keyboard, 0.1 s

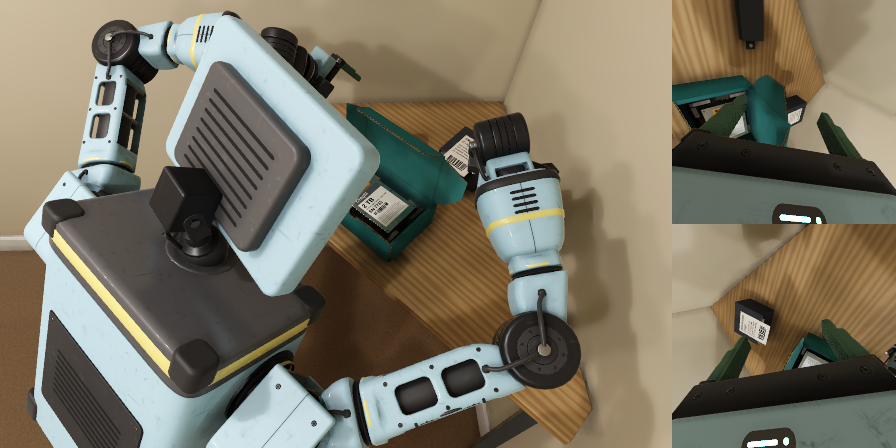R 293 716 577, 23 90 36, -20 40 -89, 100. L -1 702 799, 54 77 33, 62 -63 46, 100. Base. Camera 945, -1 83 55, 100 1 0

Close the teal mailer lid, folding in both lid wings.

R> d5 f1 w7 i1 e3 L> d7 f2 w20 i1 e1 j3
